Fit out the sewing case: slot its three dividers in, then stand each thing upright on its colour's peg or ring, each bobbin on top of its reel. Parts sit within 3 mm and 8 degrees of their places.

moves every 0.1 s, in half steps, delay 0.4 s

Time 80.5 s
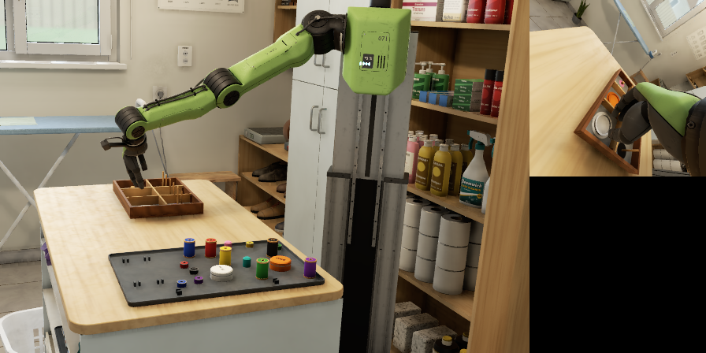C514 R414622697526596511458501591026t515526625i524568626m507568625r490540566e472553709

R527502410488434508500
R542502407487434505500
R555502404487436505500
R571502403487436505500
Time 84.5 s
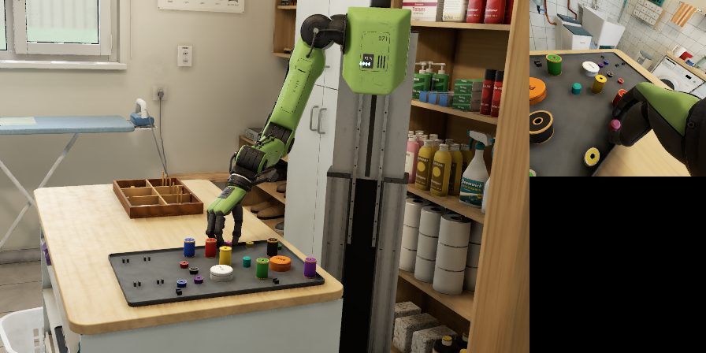C514 R483640636508599487429496429030t515524625i524570626m507569625r490540566e512593732

Rt500503500m500495500
Rt500502499i500497499m499499500
Rt500507498i499496499m499498499r500500499
Rt501512496i499494498m499497498r500500497
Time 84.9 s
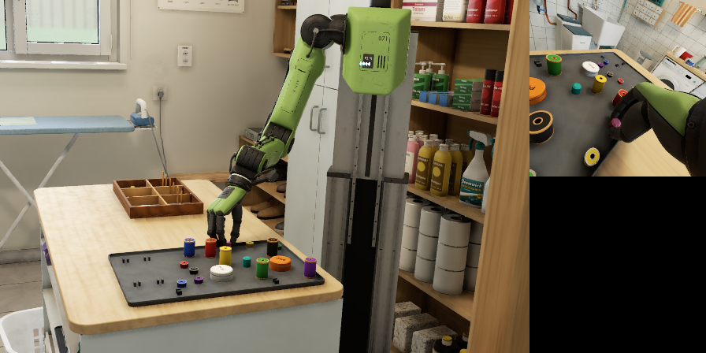C514 R483640636508599487429496429015t515532625i524562626m507563625r490540566e512593732

R500496500t501511497
R500480500m500496498r500500497
R498462502500502502500i499494498r500500497
R481444504497506505500r500500497
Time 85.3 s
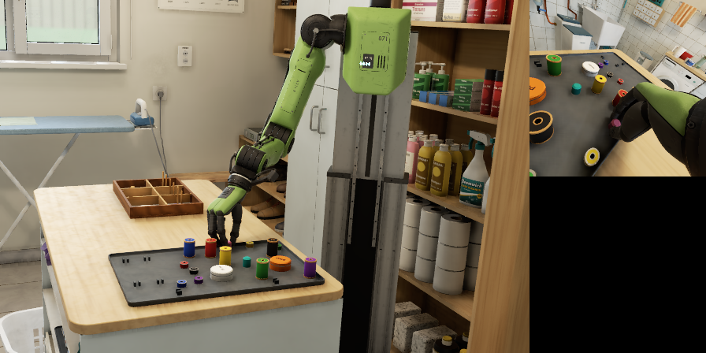C514 R483640636508599487429496429013t515532625i524560626m506560626r490540566e512593732

R457438511492510508500
R420452519487512513500r500500497
R391472531484510517500
R378484542483508519500
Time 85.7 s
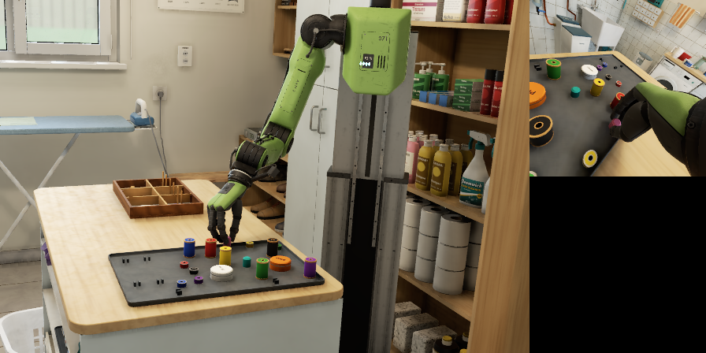C514 R483636636507599487429496430011t515533624i524559626m506560625r490540562e511592733

R378486550483506519500r500501498
R380488559486502517500
R383488566488500516500
R387490573493496513500r500501499
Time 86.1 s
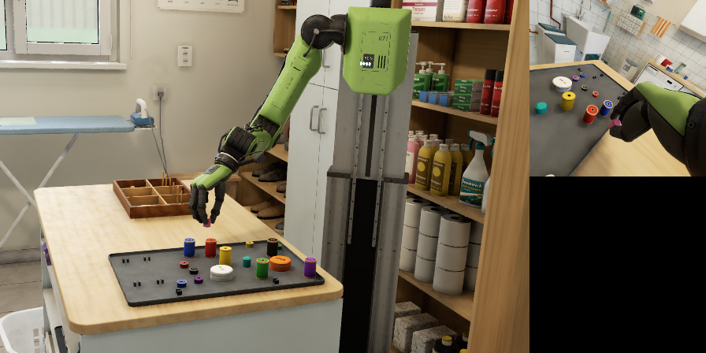C514 R467626639497598478425483436011t515533624i524559626m506560625r490540559e500588739

R392490578495492511500
R397492583498488508500
R400492588501486506500i498494498r499502499
R407494594505486503500
